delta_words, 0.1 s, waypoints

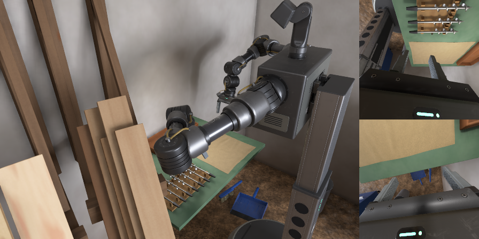R 251 852 1498, -14 98 -15, -74 0 67, 110. L 65 769 1008, 32 88 35, -58 -11 81, 50. Base. Camera 963, -2 51 86, 100 5 0

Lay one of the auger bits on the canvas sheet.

R right 0 tipaway 0 L right 35 down 25 away 30 tipaway 1 cw 26 tipleft 8 B500500500
